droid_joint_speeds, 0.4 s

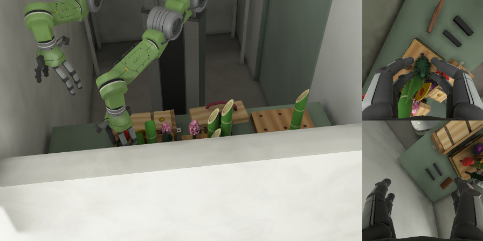R joints -5 6 76 32 118 150 41, 564 -154 304, 0 0 -100, 14 99 0, 126, tips 18 -74 147, 18 74 147, -18 74 147, -18 -74 147. L joints -10 29 42 17 34 -107 105, 632 101 161, 0 0 -100, -47 -88 0, 34, tips 19 25 147, 18 -26 146, -18 -26 147, -18 25 147. Torso joints 800. Base. Camera 1433 644 1188, -66 -27 -70, -35 94 -3

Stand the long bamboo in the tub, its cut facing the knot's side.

[0.00, 0.00, 0.00, 0.00, 0.00, 0.00, 0.00, 0.00, 0.000, 0.000, 0.000, 0.000, 0.000, 0.000, 0.000, 0.000, 0.000, 0.000, 0.000, 0.000, 0.00, 0.00, 0.03, -0.01, 0.01, -0.03, 0.01, 0.72, 0.000, 0.005, 0.000, 0.000, 0.000, 0.000, 0.000, -0.004, 0.000, 0.000, 0.002, 0.000, 0.000, 0.000, 0.000, 0.000]
